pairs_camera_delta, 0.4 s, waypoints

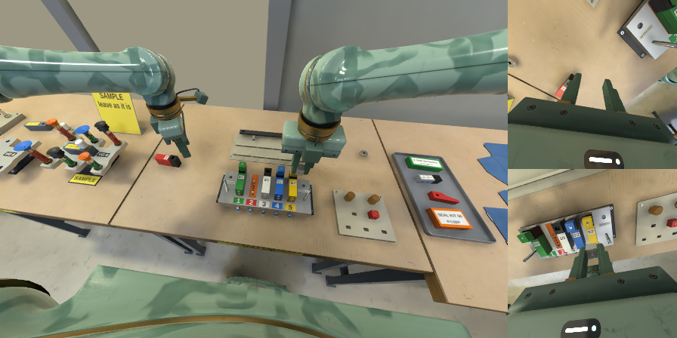R 113 -2 411, 0 58 81, 99 11 -8, 19. L -200 -63 495, 0 58 82, 30 78 -55, 40. Base. Camera 496, 0 -58 -82

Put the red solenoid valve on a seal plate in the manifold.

R: position x=-60 y=-22 z=+38 rotation rx=+0.6 ry=-0.3 rz=-0.4 grip=-19 | L: position x=-86 y=-7 z=+41 rotation rx=-0.2 ry=+13.6 rz=+19.5 | base forward=+0 left=+0 turn_left=+0.0
